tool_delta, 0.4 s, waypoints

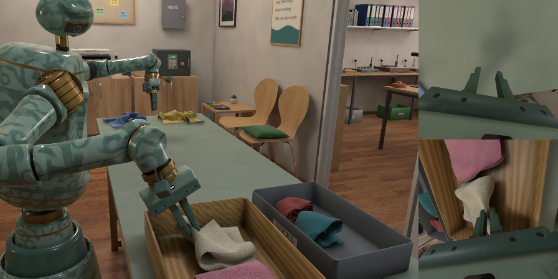R -29 393 700, 46 89 1, -82 43 -38, 8. L -244 339 1697, 11 94 -32, 30 -34 -89, 34. Base. Camera 469, 1 28 96, 100 -2 0

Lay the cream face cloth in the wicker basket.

R495523515488499500498 L501499499 B500500500
